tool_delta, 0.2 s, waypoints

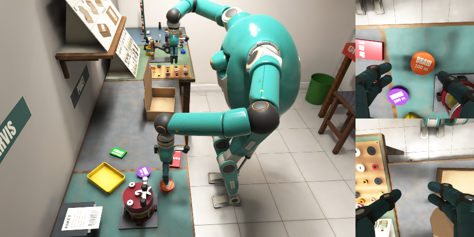R -20 635 1312, 0 100 0, 4 0 -100, 44, tips 0 -31 146, 12 30 146, -12 30 147. L -38 762 612, 1 100 -1, -3 -1 -100, 76, tips 0 47 146, 12 -46 147, -12 -46 147. Base. Camera 838, 0 63 77, 100 0 0

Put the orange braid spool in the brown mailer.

R500500500500500500501t500500500i500500500m500500500 L502512516501499500501t500500500i500500500m500500500 B500500500
